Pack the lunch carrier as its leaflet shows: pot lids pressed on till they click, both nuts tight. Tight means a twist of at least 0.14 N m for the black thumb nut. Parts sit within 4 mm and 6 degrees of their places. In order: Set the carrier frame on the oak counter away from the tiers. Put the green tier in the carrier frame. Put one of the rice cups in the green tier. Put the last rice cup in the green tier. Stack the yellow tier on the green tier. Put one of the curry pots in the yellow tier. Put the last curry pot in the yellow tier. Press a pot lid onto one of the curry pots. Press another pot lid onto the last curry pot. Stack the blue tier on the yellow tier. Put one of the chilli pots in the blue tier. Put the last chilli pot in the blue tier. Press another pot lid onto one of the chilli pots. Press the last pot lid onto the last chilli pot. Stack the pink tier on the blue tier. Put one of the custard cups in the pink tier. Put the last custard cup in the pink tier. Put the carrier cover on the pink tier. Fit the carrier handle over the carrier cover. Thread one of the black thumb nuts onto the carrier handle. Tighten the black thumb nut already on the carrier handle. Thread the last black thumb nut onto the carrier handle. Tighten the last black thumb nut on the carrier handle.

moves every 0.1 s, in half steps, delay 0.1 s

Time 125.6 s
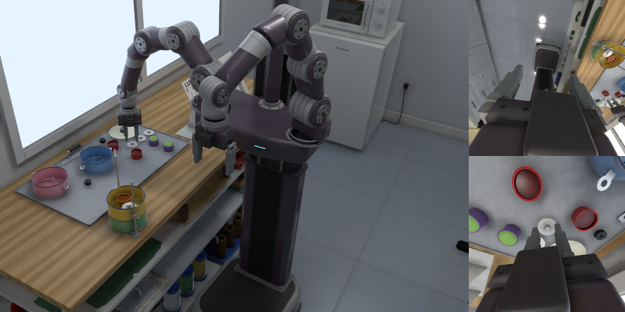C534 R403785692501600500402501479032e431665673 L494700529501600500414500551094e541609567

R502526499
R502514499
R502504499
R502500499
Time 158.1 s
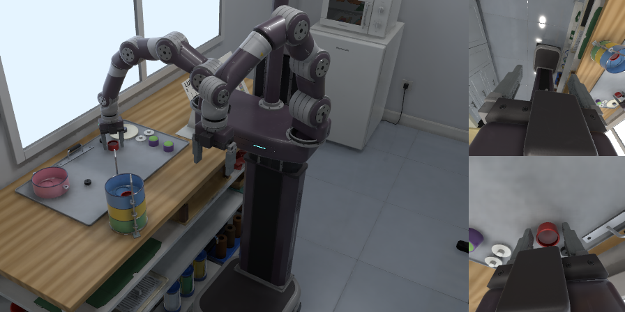C534 R385789685500600501407500463061e419673668 L494700529501600500414500551094e542610567

hold
hold
hold
R502494499500500500492
R502476499
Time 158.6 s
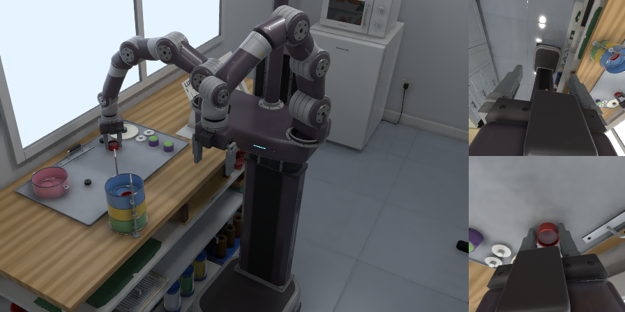C534 R385789685500600501407500463045e419673668 L494700529501600500414500551094e542610567

R502456499498500501500
R505432496
R510418491
R525416464
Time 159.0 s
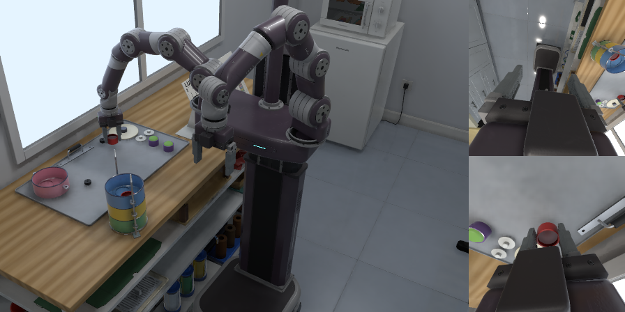C534 R385779685499600500407499463045e421665668 L494700529501600500414501551094e542610567

R542426436
R555440414
R562450402
R567454396
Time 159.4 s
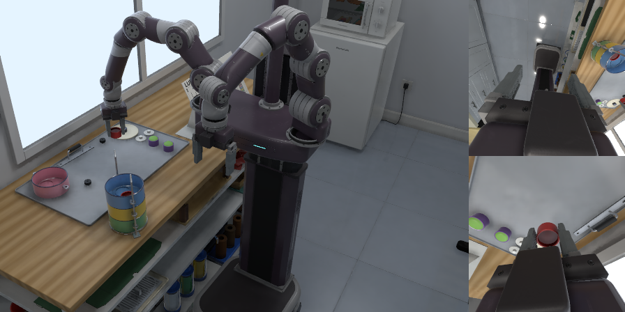C534 R395763668499600501407499463045e427644656 L494700529501600500414501551094e542610567

R567454396
R567454396
R567454396
R567454398
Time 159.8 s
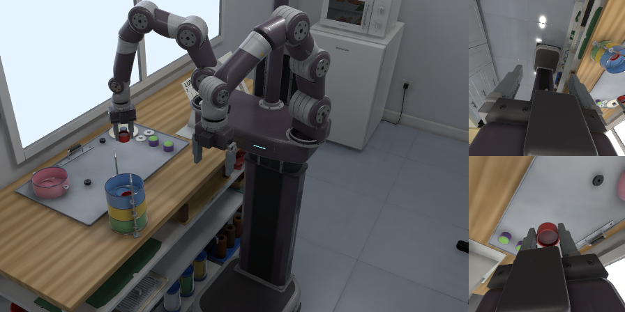C534 R406755648499600501407499463045e433634645 L494700529501600500414501551094e542610567

R567454398
R565456397499500496500
R562458393
R552464388
